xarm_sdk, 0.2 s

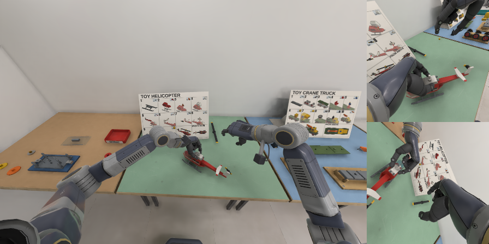R 519 -201 172, 41 -2 -91, 54 81 23, 38, tips 15 10 125, 15 83 125, 7 44 74, -10 40 66, -21 39 59. L 483 -52 89, -24 -45 -86, -85 52 -3, 11, tips 16 -29 124, 15 -64 125, 7 -45 65, -10 -43 57, -21 -41 52. Base. Camera 119 3 602, 77 4 -64, 5 -100 0
right.set_servo_cartesian([518.8, -200.6, 172.2, 166.0, 20.2, 141.5])
right.set_gripper_position(335)
right.move_thumb(15.4, 10.4, 124.8)
right.move_index(15.2, 82.6, 124.9)
right.move_middle(6.6, 43.8, 74.4)
right.move_ring(-9.9, 40.1, 65.9)
right.move_little(-20.9, 39.4, 59.5)
left.set_servo_cartesian([482.7, -52.3, 88.6, -177.7, -30.9, -122.5])
left.set_gripper_position(95)
left.move_thumb(15.8, -28.9, 124.0)
left.move_index(15.3, -64.4, 125.2)
left.move_middle(6.6, -44.8, 64.8)
left.move_ring(-9.8, -42.7, 57.3)
left.move_little(-21.5, -41.2, 52.0)
base.move(0.0, 0.0, 0.0)

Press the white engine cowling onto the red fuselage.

right.set_servo_cartesian([518.9, -200.7, 172.1, 166.0, 20.2, 141.6])
right.move_thumb(14.7, 11.4, 124.0)
right.move_middle(6.6, 43.9, 74.4)
right.move_little(-20.6, 39.3, 59.5)
left.set_servo_cartesian([482.7, -52.5, 87.9, -177.7, -30.9, -122.5])
left.set_gripper_position(0)
left.move_thumb(16.2, -34.0, 122.7)
left.move_index(16.0, -58.7, 123.9)
left.move_middle(6.6, -44.9, 64.6)
left.move_ring(-9.9, -42.8, 57.3)
left.move_little(-21.1, -41.2, 52.1)
